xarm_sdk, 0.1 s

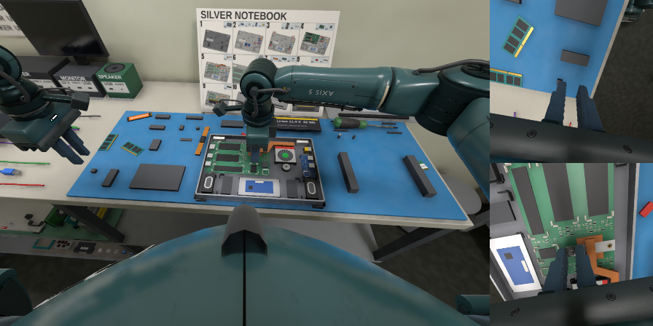R 451 -27 39, 0 0 -100, 100 -1 0, 12. L 398 374 100, 0 0 -100, -100 7 0, 16. Base. Head 0 52. Camera 105 0 439, 62 0 -78, 0 -100 0
right.set_servo_cartesian([450.8, -27.3, 39.2, -179.9, -0.1, 89.4])
right.set_gripper_position(96)
left.set_servo_cartesian([397.9, 373.6, 100.2, 180.0, -0.1, -93.7])
left.set_gripper_position(123)
base.move(0.0, 0.0, 0.0)
head.move(-0.1, 51.5)

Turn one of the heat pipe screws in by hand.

right.set_servo_cartesian([450.8, -27.6, 39.0, -179.9, -0.1, 116.4])
right.set_gripper_position(3)
left.set_servo_cartesian([397.9, 373.5, 100.3, 180.0, -0.1, -93.7])
